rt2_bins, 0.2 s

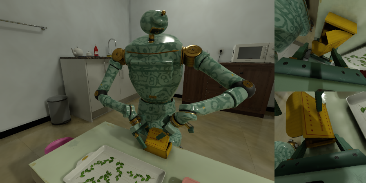R 442 43 33, 14 64 -76, 98 -22 0, 88. L 432 114 102, -30 -57 -77, 95 -20 -22, 76. Base. Camera 1045 196 495, -91 -33 -26, -34 94 -1

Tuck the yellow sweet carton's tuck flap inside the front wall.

0 128 128 128 128 128 129 62 128 128 124 129 128 127 79 128 128 128
